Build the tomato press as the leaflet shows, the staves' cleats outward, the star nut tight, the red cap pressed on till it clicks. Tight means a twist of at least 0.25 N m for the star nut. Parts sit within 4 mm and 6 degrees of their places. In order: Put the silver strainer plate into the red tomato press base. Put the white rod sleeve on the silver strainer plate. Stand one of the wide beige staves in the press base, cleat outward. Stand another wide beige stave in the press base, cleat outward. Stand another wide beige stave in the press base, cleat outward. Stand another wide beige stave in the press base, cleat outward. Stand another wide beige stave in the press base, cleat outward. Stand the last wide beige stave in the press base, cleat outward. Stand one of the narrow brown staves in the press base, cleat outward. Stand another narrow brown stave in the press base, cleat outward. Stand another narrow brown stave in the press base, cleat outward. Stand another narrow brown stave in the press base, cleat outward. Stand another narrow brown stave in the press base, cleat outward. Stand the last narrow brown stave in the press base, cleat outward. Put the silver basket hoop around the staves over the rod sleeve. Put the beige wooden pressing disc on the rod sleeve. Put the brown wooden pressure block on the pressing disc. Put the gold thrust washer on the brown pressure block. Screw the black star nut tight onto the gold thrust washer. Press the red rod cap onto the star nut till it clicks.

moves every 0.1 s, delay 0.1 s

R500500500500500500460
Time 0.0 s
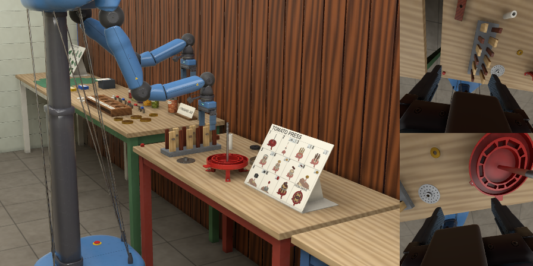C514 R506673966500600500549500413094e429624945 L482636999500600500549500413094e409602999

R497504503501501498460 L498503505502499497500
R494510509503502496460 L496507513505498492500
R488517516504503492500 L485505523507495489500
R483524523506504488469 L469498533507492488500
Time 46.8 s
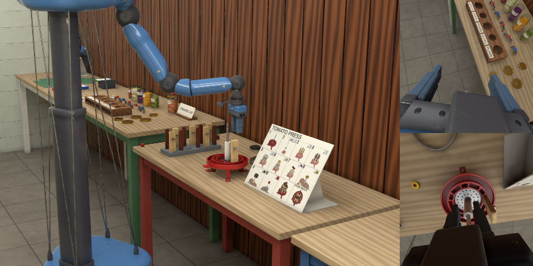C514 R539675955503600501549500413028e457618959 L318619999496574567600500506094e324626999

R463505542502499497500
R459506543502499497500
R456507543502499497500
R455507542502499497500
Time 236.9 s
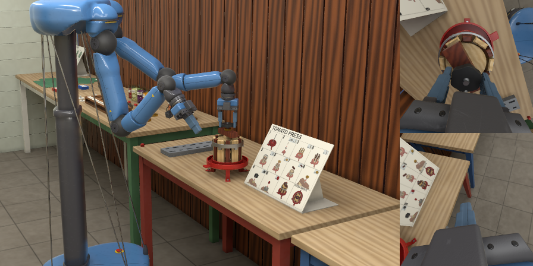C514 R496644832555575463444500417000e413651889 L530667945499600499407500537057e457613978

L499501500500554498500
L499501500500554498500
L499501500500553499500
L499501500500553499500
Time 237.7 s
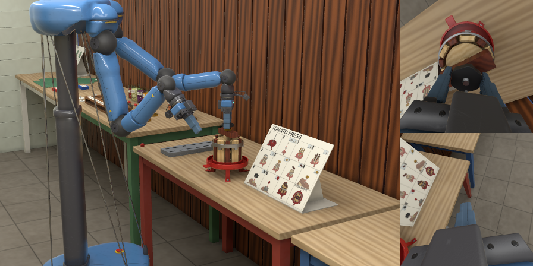C514 R496644832555575463444500417000e413651889 L530667945500600500520500598057e457613978

hold
L499501500500500500510
hold
hold
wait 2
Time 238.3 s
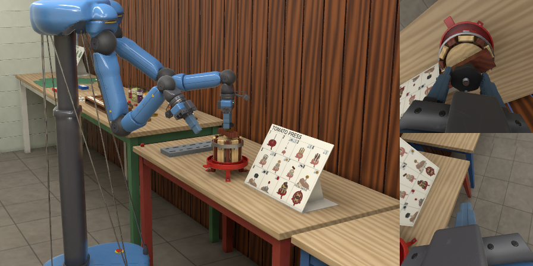C514 R496644832555574463444500417000e413651889 L530667945500600500521500598061e457614978

hold
L500500500499496500500
L500500501499477500500
L500500501500457500500
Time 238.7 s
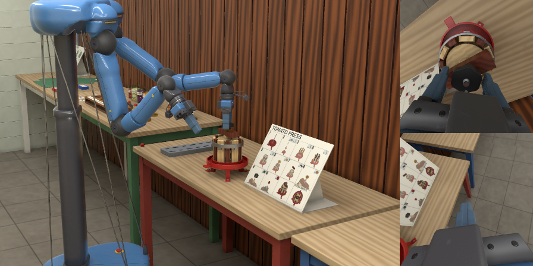C514 R496644832555574463444500417000e413651889 L529667945500600499514501599067e456614978

L500500500500449500500
L500500499500448500500
L500500500500447500500
L500500500500447500500
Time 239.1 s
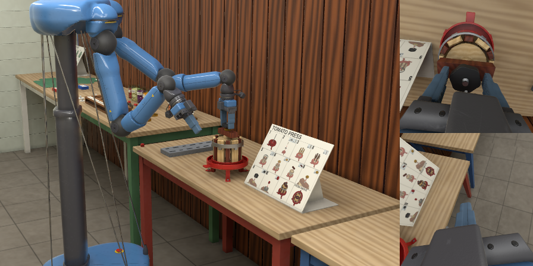C514 R496644832555574463444500417000e413651889 L529667945500600500441501581067e456614978

L500501500500447500500
L500501500499447500500
L500500500499447500500
L499500501500448501500
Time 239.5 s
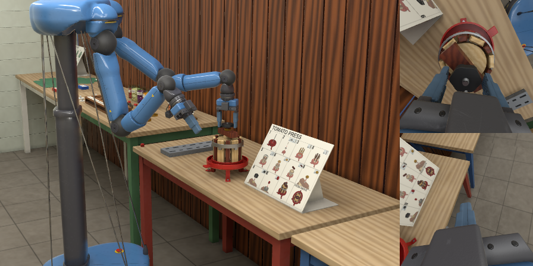C514 R496644832555574463444500417000e413651889 L530667945501600499401501513067e456614978

L500500500500448501500
L500501500500447500500
L500501500500447500500
L499501500499447500500
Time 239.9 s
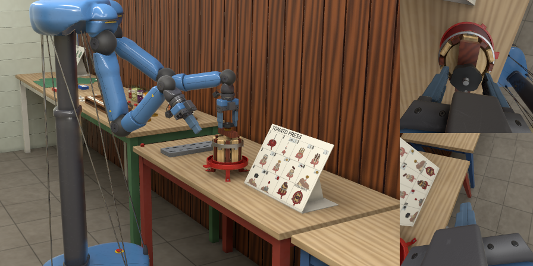C514 R496644832555574463444500417000e413651889 L530667945500600500421500438067e457614978

L499500500499447500500
L499501500500447500500
L500500500500448500500
L500500500499448500500
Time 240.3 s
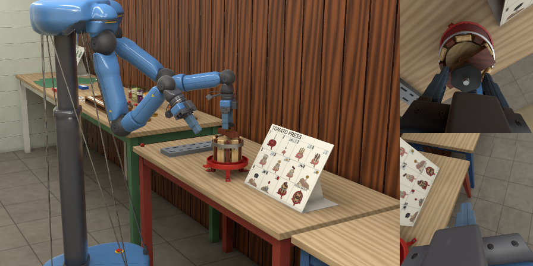C514 R496644832555574463444500417000e413651889 L529667945501600500490500400067e456614978

L500500500499447500500
L500501500500447501500
L500500500500447501500
L500500500500447500500
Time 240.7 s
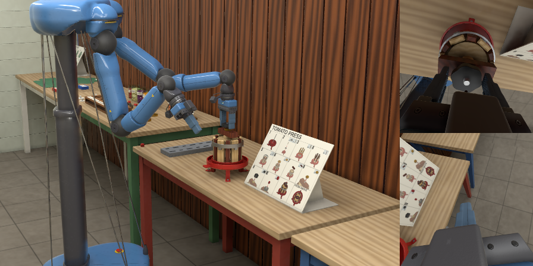C514 R496644832555574463444500417000e413651889 L530667945500600500565500424067e457613978

L500501500500447500500
L500501500499447500500
L499500500499448500500
L499501501500451500500
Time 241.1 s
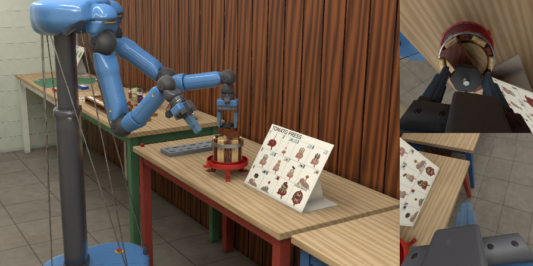C514 R496644832555574463444500417000e413651889 L530667945500600499600500494067e457614978

L500501500500469500500
hold
L500500500
L500500501500500500460
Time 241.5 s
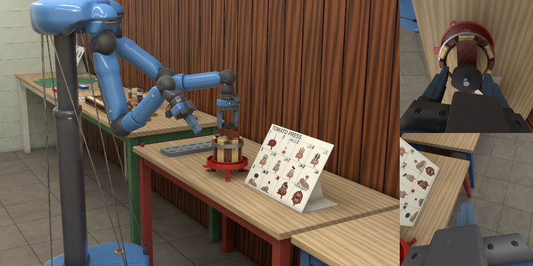C514 R496644832555574463444500417000e413651889 L530667945500600499595500531067e457614978

L499500501500500500460
L499500500500500500460
hold
hold
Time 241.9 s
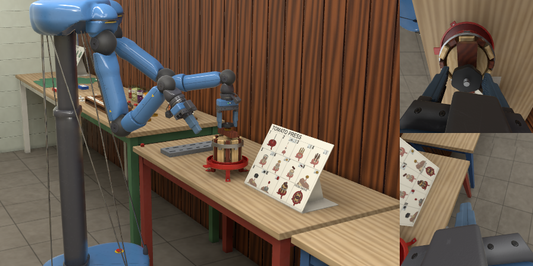C514 R496644832555574463444500417000e413651889 L530667945500600499595500531057e456614978

L499501499500501500460
L499501499500504500490
L499501500500522500490
L499501500500542500490
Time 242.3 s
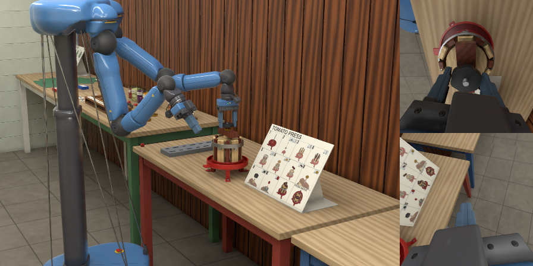C514 R496644832555574463444500417000e413651889 L530667945501600499598500518057e456614978

L499501500501552500500
L499501499501553500500
L499501499500553500500
L498501499500553500500
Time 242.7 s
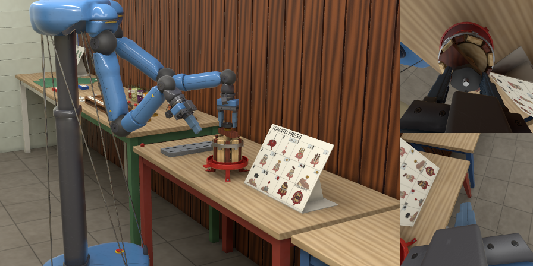C514 R496644832555574463444500417000e413651889 L530667945500600499582500443057e457613978

L498501500500554499500
L498501500500554499500
L498501500500553499500
L498501500500553500500
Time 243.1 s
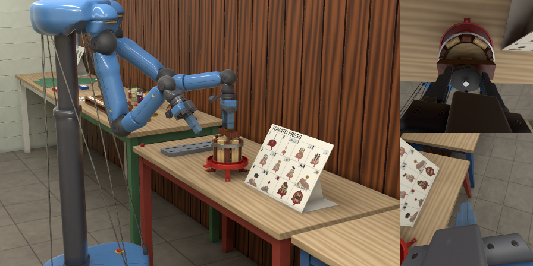C514 R496644832555575463444500417000e413651889 L530667945500600499515499401057e457614978

L498501500500553500500
L498501500500553500500
L498501500501553500500
L498501501501553499500
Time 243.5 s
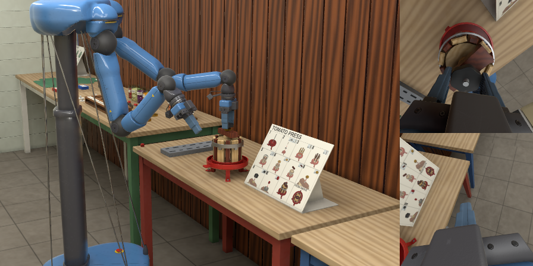C514 R496644832555575463444500417000e413651889 L530667945500600499439499421057e457613978

L498501501500554499500
L498501501501554499500
L498501501501553499500
L499501501501553499500
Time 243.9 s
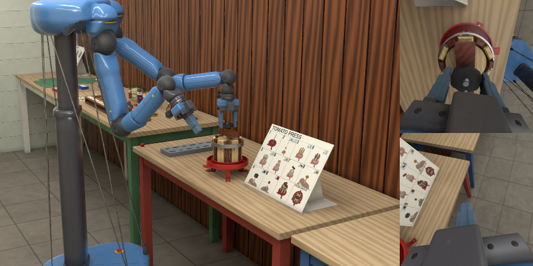C514 R496644832555575463444500417000e413651889 L530667945500600499401499489057e457613978

L499501501501553499500
L499501501501553499500
L499501501500553498500
L499501501500553498500
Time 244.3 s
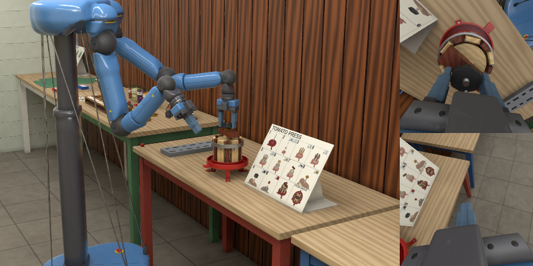C514 R496644832555575463444500417000e413651889 L530667945499600500423500564057e457613978

L500501501500553499500
L500501501500553499500
L500501501499553499500
L500501500499549499500
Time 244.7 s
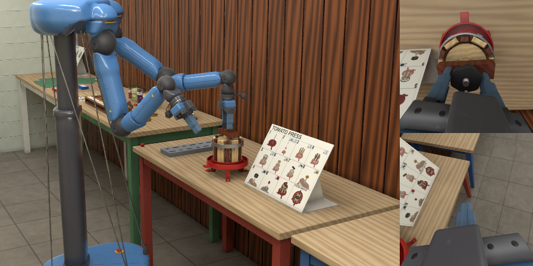C514 R496644832555574463444500417000e413651889 L529667945500600500494500600057e457613978

L500501500499530499500
L500501500499511499500
hold
hold
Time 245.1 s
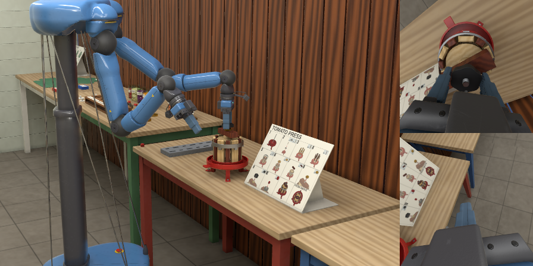C514 R496644832555574463444500417000e413651889 L530667945500600500521500598057e456614978

L500501500499500500510
hold
hold
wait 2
L500500500
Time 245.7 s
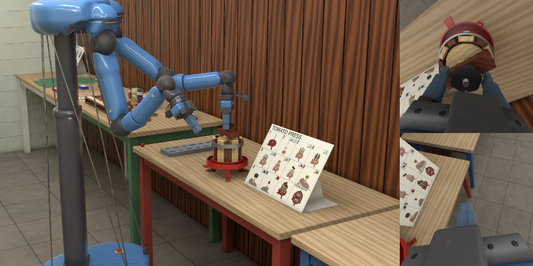C514 R496644832555574463444500417000e413651889 L530667945500600499521500598067e456614978

L500500500500496500500
L499500500500477500500
L499500500500458500500
L500501500500449500500
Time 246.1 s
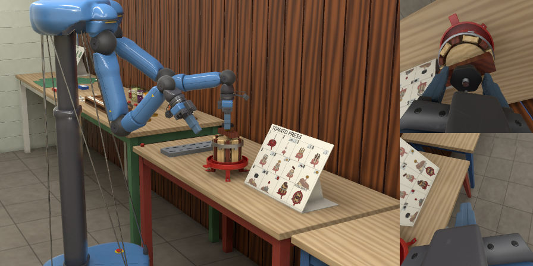C514 R496644832555574463444500417000e413651889 L529667945500600500488500599067e456614978

L500500500500448500500
L500500500499447500500
L500501500499447500500
L500501500500447501500
